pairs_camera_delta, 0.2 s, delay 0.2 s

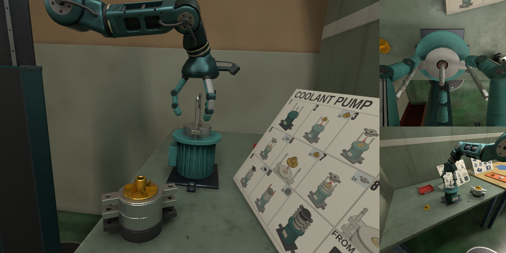R 22 -41 601, -5 97 23, -59 16 -79, 90, tips 0 -53 152, 46 27 152, -46 27 153. Base. Camera 287, 5 -97 -23

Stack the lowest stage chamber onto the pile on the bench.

position x=-2 y=+43 z=+10 rotation rx=+0.0 ry=+0.1 rz=-0.3 grip=+1 thumb thumb_x=+0 thumb_y=+0 thumb_z=+0 index index_x=+0 index_y=+0 index_z=+0 middle middle_x=+0 middle_y=+0 middle_z=+0 | base forward=+0 left=+0 turn_left=+0.0
